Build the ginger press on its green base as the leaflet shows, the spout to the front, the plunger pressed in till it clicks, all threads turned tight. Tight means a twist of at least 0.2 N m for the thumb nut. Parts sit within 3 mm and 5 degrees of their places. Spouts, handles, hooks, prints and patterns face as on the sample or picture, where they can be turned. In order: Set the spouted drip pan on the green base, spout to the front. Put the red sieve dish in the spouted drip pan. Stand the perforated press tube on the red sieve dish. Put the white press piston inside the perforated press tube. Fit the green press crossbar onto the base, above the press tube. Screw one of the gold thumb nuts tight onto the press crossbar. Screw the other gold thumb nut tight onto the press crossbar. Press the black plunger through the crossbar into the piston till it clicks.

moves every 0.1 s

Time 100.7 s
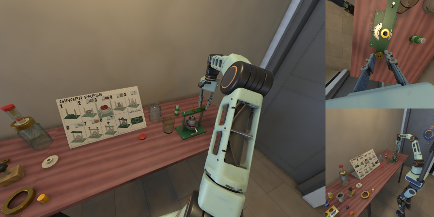C537 R570612412500600500422500562033e557533326

R500500500500509500500
R500500500500519500500
R499500500500535500500
R499500500500548500500
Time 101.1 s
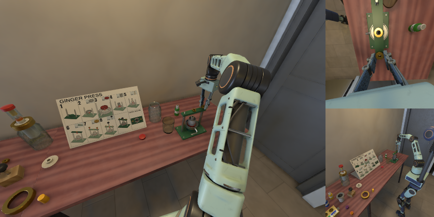C537 R570612412500600500444500583027e555533326

R499500500500554500494
R499500501500556500500
R499500501500556500500
R499500501500556500500
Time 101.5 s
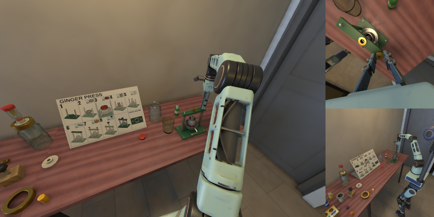C537 R571612412500600500532500595026e551532327

R499500501500555500500
R499500501500556500500
R499500501500556500500
R499500501500555499500
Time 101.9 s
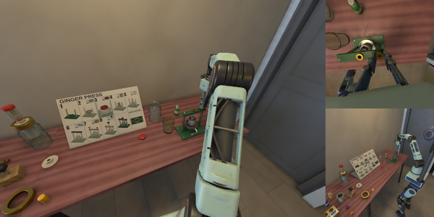C537 R570612412500600500592500540026e547532328

R499500501500556499500
R499500501500556500500
R500500501500556500500
R500500501500556499500
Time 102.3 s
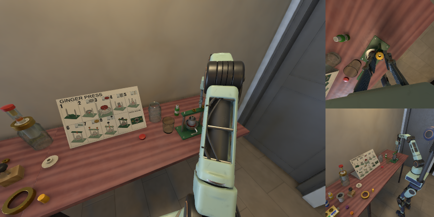C537 R570612412499600500595500469026e543532329

R500500501500556499500
R500500501500555500500
R500500501500555500500
R500500501500556499500
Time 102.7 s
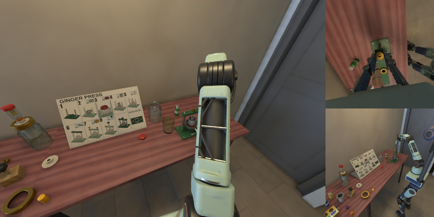C537 R570612412499600500542500409026e539533331

R500500501500556499500
R500500501500556500500
R500500501500556500500
R500500501500556500500
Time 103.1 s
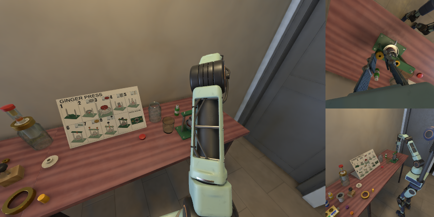C537 R570612412500600500451500413026e534534332

R500500500500556500500
R500500500500556500500
R500500500500556500500
R500500500500551500510
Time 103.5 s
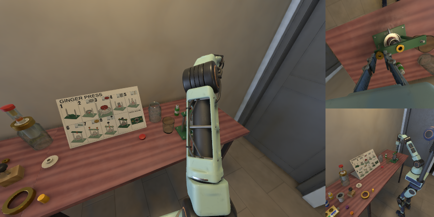C537 R570612412500600500403500477027e530535334

R500500500500523500507
R500500500500492500500
R501501500500467500500
R501500500500452500500
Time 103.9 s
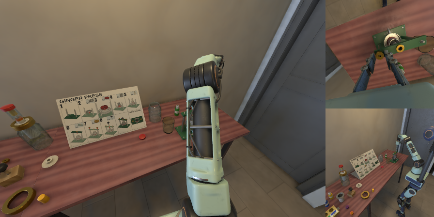C537 R570613412500600500409500458034e531535334

R500500500500445500500
R500500500500444500500
R500500499500444500500
R500500500500444500500
